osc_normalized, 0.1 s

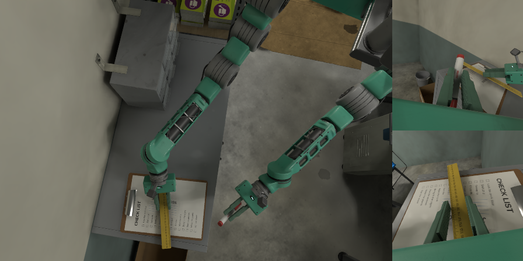R 723 -256 1131, 71 43 -56, 52 -86 0, 33. L 645 -44 1212, 90 -44 -9, -44 -90 0, 16. Base. Camera 578 -197 2102, -18 -8 -98, -44 90 1

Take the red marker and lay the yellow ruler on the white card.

[0.004, -0.009, -0.014, 0.000, 0.000, 0.000, 0.47, 0.002, -0.036, -0.001, 0.001, 0.001, 0.022, 0.81, 0.000, 0.000, 0.000]
